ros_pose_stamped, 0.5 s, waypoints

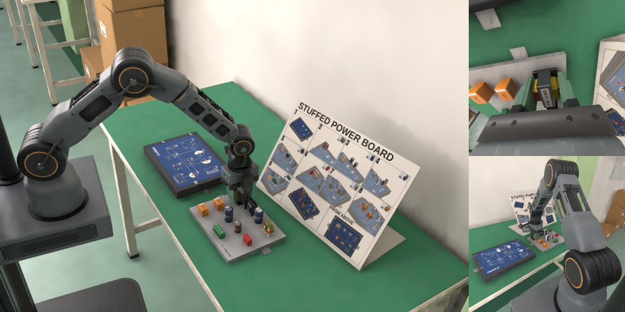R 551 -107 837, 1 0 -100, 99 14 1, 38. Base. Camera 132 -1048 1703, 32 75 -58, 92 -38 1
pose: {position: {x: 0.5507, y: -0.1069, z: 0.8370}, orientation: {x: 0.656, y: 0.754, z: 0.003, w: 0.005}}
gripper: {position: 0.0376}
base: {forward: 0.0000, left: 0.0000, turn_left: 0.000}

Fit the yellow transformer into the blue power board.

pose: {position: {x: 0.5458, y: -0.0813, z: 0.8762}, orientation: {x: 0.656, y: 0.754, z: 0.003, w: 0.004}}
gripper: {position: 0.0005}
